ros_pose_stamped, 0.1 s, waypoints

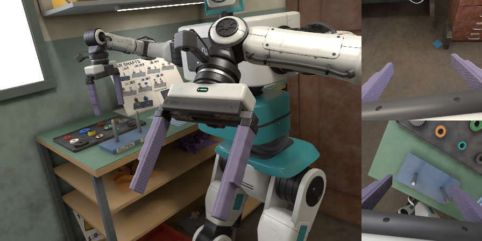R 284 -441 161, 0 0 -100, -89 -46 0, 128. L 511 319 210, 69 20 -69, 29 -96 0, 128. Base. Camera 687 615 429, -53 -78 -31, -79 59 -14
right_pose: {position: {x: 0.2844, y: -0.4415, z: 0.1606}, orientation: {x: -0.855, y: 0.518, z: -0.001, w: 0.001}}
right_gripper: {position: 0.1280}
left_pose: {position: {x: 0.5108, y: 0.3187, z: 0.2105}, orientation: {x: -0.911, y: -0.134, z: -0.387, w: 0.055}}
left_gripper: {position: 0.1280}
base: {forward: 0.0000, left: 0.0000, turn_left: 0.000}

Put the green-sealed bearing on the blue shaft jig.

right_pose: {position: {x: 0.2680, y: -0.5161, z: 0.1508}, orientation: {x: -0.816, y: 0.578, z: -0.001, w: 0.001}}
left_pose: {position: {x: 0.5106, y: 0.3196, z: 0.2104}, orientation: {x: -0.910, y: -0.134, z: -0.388, w: 0.053}}
